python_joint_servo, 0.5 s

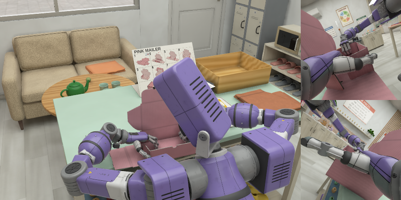R joints 120 65 -95 108 147 -43 -76, 474 -101 835, 3 47 -88, 6 88 47, 15, tips 122 2 36, 19 33 98, 4 32 102, -9 34 97. L joints 107 49 -75 92 136 -62 -60, 492 68 823, -22 -41 -89, -4 91 -41, 35, tips 101 -34 84, 21 -80 126, 1 -86 124, -14 -93 127. Torso joints 257. Base. Camera -485 450 1679, 81 -32 -48, -37 -93 -1
right.servo_j([2.099, 1.130, -1.650, 1.889, 2.562, -0.752, -1.320])
right.gripper.move(0.015)
right.move_thumb(0.122, 0.002, 0.036)
right.move_index(0.019, 0.033, 0.098)
right.move_middle(0.004, 0.032, 0.102)
right.move_ring(-0.009, 0.034, 0.097)
left.servo_j([1.867, 0.857, -1.316, 1.606, 2.371, -1.085, -1.049])
left.gripper.move(0.035)
left.move_thumb(0.101, -0.034, 0.084)
left.move_index(0.021, -0.080, 0.126)
left.move_middle(0.001, -0.086, 0.124)
left.move_ring(-0.014, -0.093, 0.127)
torso.move(0.257)
base.move(0.000, 0.000, 0.000)

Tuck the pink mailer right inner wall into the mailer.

right.servo_j([2.095, 1.131, -1.645, 1.884, 2.565, -0.757, -1.325])
right.gripper.move(0.011)
right.move_thumb(0.122, 0.001, 0.031)
right.move_index(0.020, 0.026, 0.087)
right.move_middle(0.004, 0.028, 0.098)
right.move_ring(-0.010, 0.034, 0.096)
left.servo_j([1.865, 0.839, -1.344, 1.575, 2.352, -1.100, -1.024])
left.gripper.move(0.020)
left.move_thumb(0.102, -0.034, 0.083)
left.move_index(0.021, -0.081, 0.125)
left.move_middle(0.000, -0.074, 0.123)
left.move_ring(-0.014, -0.084, 0.128)
